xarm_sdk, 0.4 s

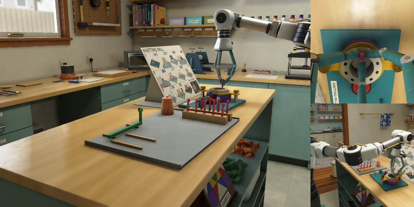R 516 -598 103, -3 -1 -100, -72 69 2, 12, tips 0 -13 199, 11 6 199, -11 6 200. Camera 278 780 311, 39 -89 -23, -92 -40 -1
arm.set_servo_cartesian([516.3, -597.9, 103.4, 179.0, -1.6, -133.8])
arm.set_gripper_position(60)
arm.move_thumb(0.0, -13.3, 198.9)
arm.move_index(10.5, 6.0, 199.4)
arm.move_middle(-10.9, 5.8, 199.6)

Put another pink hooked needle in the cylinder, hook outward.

arm.set_servo_cartesian([516.2, -596.8, 109.2, 179.0, -1.6, -133.8])
arm.set_gripper_position(85)
arm.move_thumb(0.0, -15.4, 199.9)
arm.move_index(12.2, 6.9, 199.3)
arm.move_middle(-12.6, 6.7, 199.6)
